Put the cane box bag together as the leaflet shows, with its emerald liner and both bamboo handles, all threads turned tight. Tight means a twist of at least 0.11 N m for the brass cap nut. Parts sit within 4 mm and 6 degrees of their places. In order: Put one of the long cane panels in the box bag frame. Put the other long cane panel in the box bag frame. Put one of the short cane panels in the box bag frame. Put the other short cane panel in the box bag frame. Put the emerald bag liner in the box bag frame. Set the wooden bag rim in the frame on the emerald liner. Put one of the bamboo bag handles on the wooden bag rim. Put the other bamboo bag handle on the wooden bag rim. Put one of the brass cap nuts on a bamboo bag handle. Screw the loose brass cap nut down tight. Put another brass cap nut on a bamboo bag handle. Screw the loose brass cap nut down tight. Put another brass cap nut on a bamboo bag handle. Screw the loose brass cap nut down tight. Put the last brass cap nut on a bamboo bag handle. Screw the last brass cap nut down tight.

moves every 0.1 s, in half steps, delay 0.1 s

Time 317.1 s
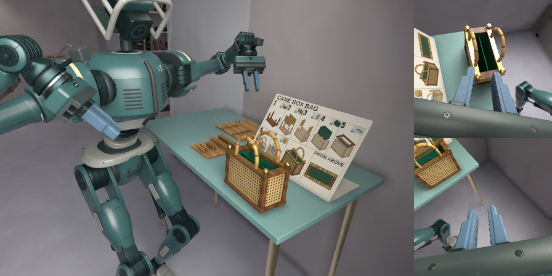C524 R457555371570571508512500401017e360563365 L541555480508571430401500488026e516548583

hold
hold
hold
hold
hold
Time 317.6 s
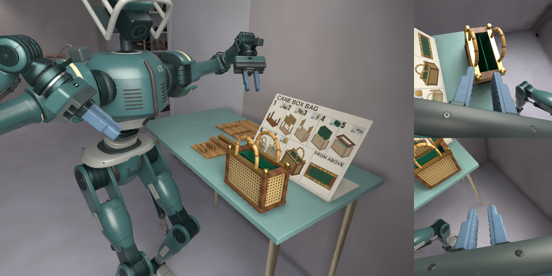C524 R457555371570571508512500401017e360563365 L541555480509571430401500488026e516548583

hold
hold
hold
hold
hold
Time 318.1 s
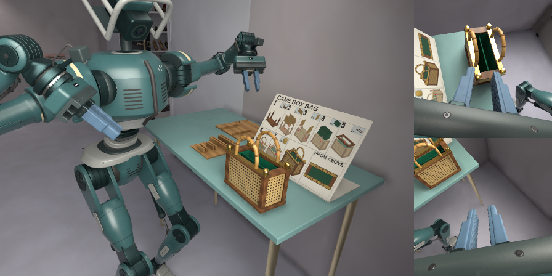C524 R457555371570571508512500401017e360563365 L541555480509571430401500488026e516548583

done
